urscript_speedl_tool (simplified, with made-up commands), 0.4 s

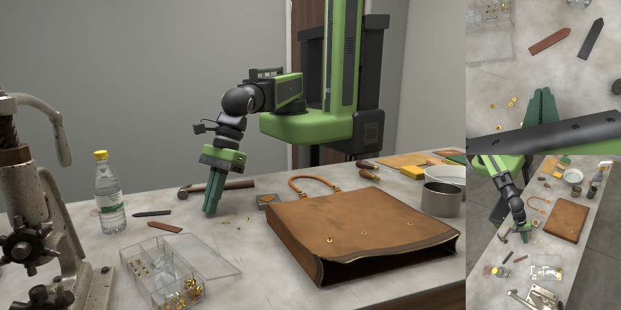R -73 311 648, -31 91 -29, -69 0 72, 2. Camera 330, -2 28 96, 100 6 0

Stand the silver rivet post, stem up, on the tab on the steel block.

speedl(in_tool([0.009, 0.000, -0.020, 0.00, 0.00, 0.00]), a=5)
rq_move(255)
